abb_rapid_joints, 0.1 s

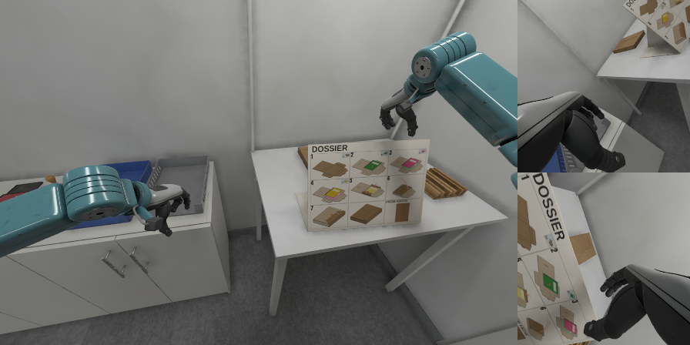R joints 93 39 -61 62 47 -85 -10, 648 -417 1175, -2 -52 -85, 96 21 -16, 60, tips 15 9 124, 21 84 126, 5 84 125. L joints 59 61 -57 133 49 -78 53, 433 215 1021, 0 0 -100, -97 23 0, 47, tips 15 -4 124, 15 -89 124, 6 -43 74. Torso joints 354. Base. Camera 138 0 1421, 77 1 -64, 1 -100 0
T_ROB_R: MoveAbsJ [93.4,38.9,-60.8,62.1,47.3,-85.3,-10.2], vmax, fine, tool0;
T_ROB_R: g_MoveTo 59.8;
T_ROB_R: Set_thumb [14.9,9.3,124.4];
T_ROB_R: Set_index [20.8,84.2,125.5];
T_ROB_R: Set_middle [4.7,83.9,125.5];
T_ROB_L: MoveAbsJ [59.2,61.2,-57.5,133.0,48.5,-77.9,52.5], vmax, fine, tool0;
T_ROB_L: g_MoveTo 46.6;
T_ROB_L: Set_thumb [15.0,-4.4,123.5];
T_ROB_L: Set_index [15.3,-89.0,124.2];
T_ROB_L: Set_middle [6.0,-43.2,74.0];
Set_torso [354.0];
Set_base [0.0,0.0,0.0];

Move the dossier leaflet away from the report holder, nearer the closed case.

T_ROB_R: MoveAbsJ [93.2,41.8,-59.9,63.3,48.2,-85.4,-12.0], vmax, fine, tool0;
T_ROB_R: g_MoveTo 60.0;
T_ROB_R: Set_thumb [15.3,8.8,124.7];
T_ROB_R: Set_index [20.8,83.9,125.9];
T_ROB_R: Set_middle [4.6,83.9,125.4];
T_ROB_L: Set_thumb [14.3,-4.1,123.4];
T_ROB_L: Set_index [15.1,-89.5,124.6];
T_ROB_L: Set_middle [6.1,-43.3,73.8];
Set_base [0.2,-0.2,0.0];
